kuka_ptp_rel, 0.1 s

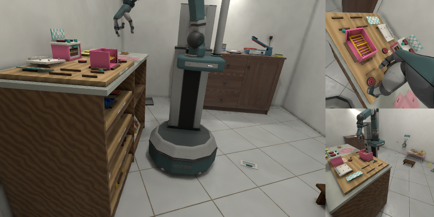R joints 64 4 107 48 5, 279 -406 991, -6 26 -96, 35 -90 -26, 41, tips 15 8 124, 15 85 126, 6 44 74. Torso joints 491. Base. Camera 1357 -103 1012, -92 -6 -39, -9 99 6

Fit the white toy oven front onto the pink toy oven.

PTP_REL {A1 -1.94, A2 -0.03, A3 0.05, A4 0.00, A5 0.14}
GRIP(41.4)
